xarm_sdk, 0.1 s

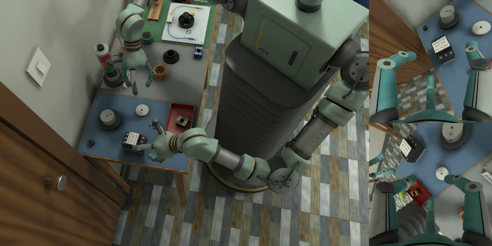R 409 -355 161, 37 34 -86, -63 -59 -50, 65, tips 0 -40 147, 35 20 147, -35 21 147. L 547 -165 137, 39 -67 -63, -87 -50 0, 95, tips 0 83 147, 36 -21 146, -36 -21 147. Base. Camera 687 216 1146, -27 -31 -91, -70 71 -3
right.set_servo_cartesian([408.7, -355.2, 161.3, -149.8, -0.2, -47.4])
right.set_gripper_position(387)
right.move_thumb(0.0, -40.3, 146.6)
right.move_index(35.1, 20.0, 146.8)
right.move_middle(-34.7, 20.6, 146.6)
left.set_servo_cartesian([547.0, -165.4, 137.4, 179.9, -50.8, -59.9])
left.set_gripper_position(566)
left.move_thumb(0.0, 83.1, 146.5)
left.move_index(35.8, -20.6, 146.4)
left.move_middle(-36.1, -20.7, 146.6)
base.move(0.0, 0.0, 0.0)

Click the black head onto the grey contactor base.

right.set_servo_cartesian([409.1, -355.8, 176.6, -149.7, -0.1, -47.4])
right.set_gripper_position(390)
right.move_thumb(0.0, -39.8, 146.7)
right.move_index(35.1, 19.9, 146.8)
right.move_middle(-34.7, 20.7, 146.5)
left.set_servo_cartesian([537.1, -146.8, 164.1, 179.8, -50.7, -59.9])
left.set_gripper_position(567)
left.move_thumb(0.0, 83.0, 146.6)
left.move_index(36.7, -21.2, 146.4)
left.move_middle(-36.6, -21.1, 146.6)
base.move(0.0, -0.1, 0.0)
